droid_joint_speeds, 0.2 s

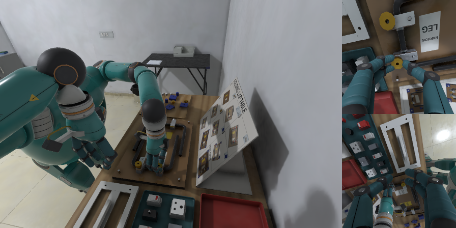R joints 117 100 -52 111 117 -113 -118, 406 -345 238, 0 0 -100, -97 25 0, 26, tips 0 -22 145, 12 21 147, -12 20 147. L joints 137 4 -91 45 -68 86 143, 507 -193 69, 0 0 -100, 25 97 0, 15, tips 0 15 145, 12 -18 147, -12 -16 146. Torso joints 349. Base. Camera 647 -591 563, -18 82 -55, 98 19 -4

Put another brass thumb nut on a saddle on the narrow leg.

[0.00, 0.00, 0.00, 0.00, 0.00, 0.00, 0.00, 0.80, 0.000, 0.000, 0.000, 0.000, 0.000, 0.000, 0.000, 0.000, 0.000, -0.02, 0.00, -0.01, 0.01, -0.01, -0.02, 0.01, 1.00, 0.000, 0.000, 0.000, 0.000, 0.000, 0.000, 0.000, 0.000, 0.000, 0.000, 0.000, 0.000, 0.00]
